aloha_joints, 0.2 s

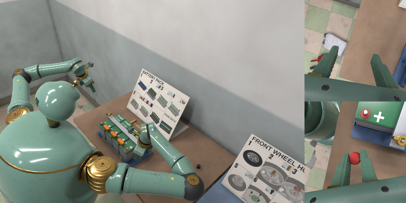R joints 95 68 -82 138 -110 93 -61, 356 -200 903, -7 29 -95, 98 21 0, 18. L joints 119 60 -95 107 -128 102 5, 563 316 990, 34 5 -94, -17 -98 -12, 60. Torso joints 228. Base. Camera -185 -624 1800, 66 42 -62, 55 -84 2
[2.071, 1.044, -1.661, 1.871, -2.242, 1.775, 0.082, 0.55, 1.657, 1.191, -1.430, 2.412, -1.918, 1.626, -1.066, 0.16, 0.228, 0.000, 0.000, 0.000]

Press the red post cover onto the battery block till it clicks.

[2.071, 1.045, -1.660, 1.871, -2.242, 1.774, 0.082, 0.55, 1.694, 1.085, -1.374, 2.410, -1.932, 1.660, -0.806, 0.00, 0.228, 0.000, 0.000, 0.000]
